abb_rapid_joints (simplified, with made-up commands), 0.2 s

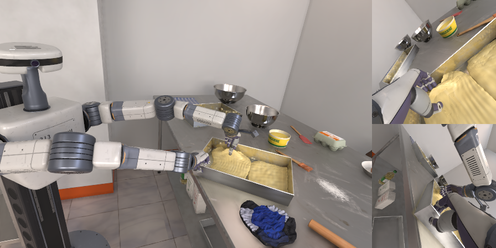R joints 107 -11 -126 57 -164 -21 -98, 611 270 45, 30 39 -87, -8 92 39, 0, tips 14 42 124, 23 55 125, 6 55 125, -10 43 56, -22 41 51. L joints 100 30 -110 36 66 -92 90, 702 491 56, -6 7 -100, -6 -100 -6, 40, tips 15 -19 124, 20 -75 125, 4 -74 125, -13 -75 121, -28 -76 110. Torso joints 601. Base. Camera 794 -441 573, -33 86 -40, 92 38 8
T_ROB_R: MoveAbsJ [106.5,-11.2,-126.4,57.0,-164.1,-21.1,-98.1], v10, fine, tool0;
T_ROB_R: g_MoveTo 0.0;
T_ROB_R: Set_thumb [14.2,42.1,123.7];
T_ROB_R: Set_index [22.6,55.0,125.0];
T_ROB_R: Set_middle [6.1,55.2,124.9];
T_ROB_R: Set_ring [-10.1,43.1,55.8];
T_ROB_R: Set_little [-22.1,41.5,50.8];
T_ROB_L: MoveAbsJ [100.0,29.9,-109.9,35.7,66.4,-92.1,89.6], v10, fine, tool0;
T_ROB_L: g_MoveTo 40.5;
T_ROB_L: Set_thumb [15.1,-19.1,124.4];
T_ROB_L: Set_index [20.4,-75.2,124.8];
T_ROB_L: Set_middle [3.9,-73.9,125.4];
T_ROB_L: Set_ring [-12.6,-75.1,121.4];
T_ROB_L: Set_little [-27.9,-76.4,109.5];
Set_torso [600.7];
Set_base [0.0,0.0,0.0];

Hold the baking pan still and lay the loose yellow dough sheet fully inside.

T_ROB_R: MoveAbsJ [106.5,-11.1,-126.3,57.0,-164.1,-21.1,-98.2], v10, fine, tool0;
T_ROB_R: Set_thumb [15.7,60.2,116.2];
T_ROB_R: Set_index [21.0,43.9,121.1];
T_ROB_R: Set_middle [5.6,47.0,120.8];
T_ROB_R: Set_ring [-10.4,42.5,56.0];
T_ROB_R: Set_little [-21.7,41.5,50.7];
T_ROB_L: MoveAbsJ [103.8,30.2,-109.6,37.0,66.3,-95.6,88.0], v200, fine, tool0;
T_ROB_L: g_MoveTo 39.7;
T_ROB_L: Set_thumb [15.2,-19.3,124.2];
T_ROB_L: Set_index [21.3,-73.4,125.8];
T_ROB_L: Set_middle [3.8,-74.4,125.5];
T_ROB_L: Set_ring [-12.6,-74.1,121.5];
T_ROB_L: Set_little [-27.5,-75.8,109.6];
